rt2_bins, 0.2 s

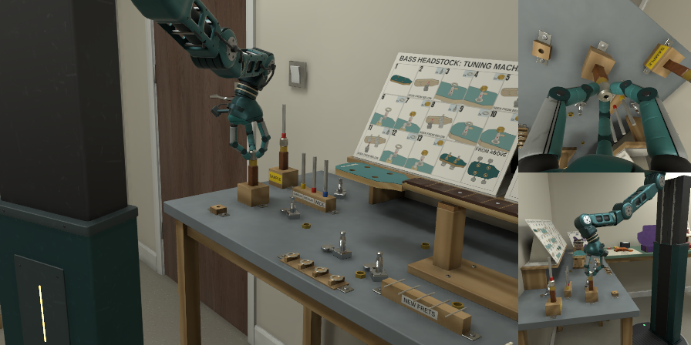R 607 87 981, 18 -10 -98, 87 -44 21, 18, tips 0 -18 152, 16 9 152, -14 8 152. Base. Camera -754 -760 1362, 82 50 -26, 52 -85 0

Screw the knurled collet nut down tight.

0 128 129 128 127 129 47 249 128 128 128 128 128 128 128 128 128 128 128 128
